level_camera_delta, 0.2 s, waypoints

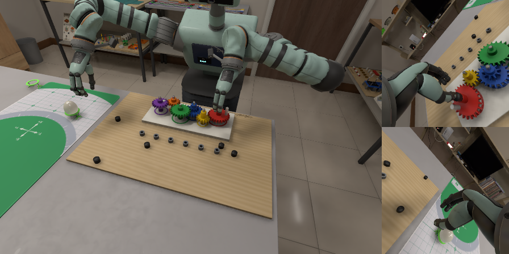R -319 356 557, 0 100 0, -29 0 -96, 28, tips 13 19 105, 20 60 105, 5 60 105. L 104 381 524, 0 100 1, 29 -1 96, 28, tips 13 -19 105, 21 -60 106, 6 -60 106. Base. Camera 482, 2 67 74, 100 -3 0

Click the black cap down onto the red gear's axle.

R500500500500500500501t500500500i500500500 L501508500500500500501t500500500i500500500m500500500 B500500500
